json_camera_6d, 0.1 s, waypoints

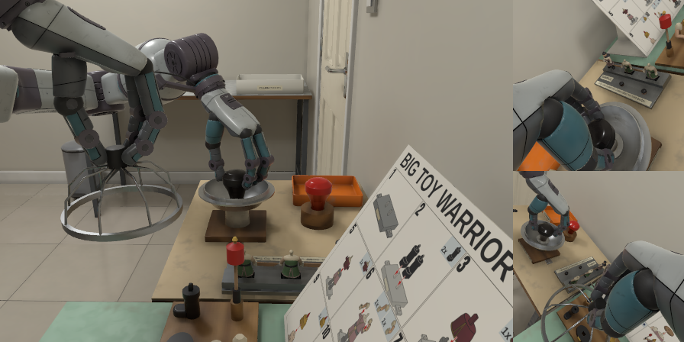R -170 -28 506, 1 94 35, 89 -17 41, 14, tips 22 40 153, 30 75 155, 6 73 155. L -42 9 842, 0 94 33, -85 -18 50, 47, tips 23 -24 153, 31 -92 155, 5 -92 154. Camera 416, -1 -94 -34
{"right": {"position": [-0.170, -0.028, 0.506], "rotation": [-0.446, -0.304, 0.842, 0.895, -0.166, 0.414], "gripper": 0.014, "thumb": [0.022, 0.040, 0.153], "index": [0.030, 0.075, 0.155], "middle": [0.006, 0.073, 0.155]}, "left": {"position": [-0.042, 0.009, 0.842], "rotation": [-0.531, 0.284, -0.798, -0.847, -0.176, 0.501], "gripper": 0.047, "thumb": [0.023, -0.024, 0.153], "index": [0.031, -0.092, 0.155], "middle": [0.005, -0.092, 0.154]}}

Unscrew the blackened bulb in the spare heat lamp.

{"right": {"position": [-0.170, -0.028, 0.506], "rotation": [-0.447, -0.303, 0.842, 0.895, -0.167, 0.415], "gripper": 0.000, "thumb": [0.024, 0.054, 0.150], "index": [0.029, 0.064, 0.152], "middle": [0.006, 0.069, 0.153]}, "left": {"position": [-0.041, 0.007, 0.842], "rotation": [-0.341, 0.321, -0.884, -0.940, -0.114, 0.321], "gripper": 0.032, "thumb": [0.023, -0.040, 0.150], "index": [0.030, -0.079, 0.152], "middle": [0.006, -0.086, 0.153]}}
